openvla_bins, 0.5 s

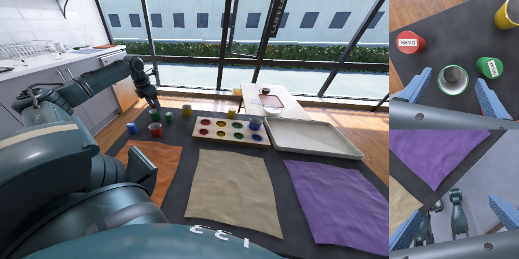R 355 143 160, 0 77 63, 73 43 -53, 110. L -203 -121 670, 16 64 75, 71 45 -54, 72. Base. Head 43 39. Camera 1192, 0 -77 -63

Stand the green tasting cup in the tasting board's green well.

128 128 128 128 128 128 255 128 152 147 128 128 128 167 128 128 128 128 128
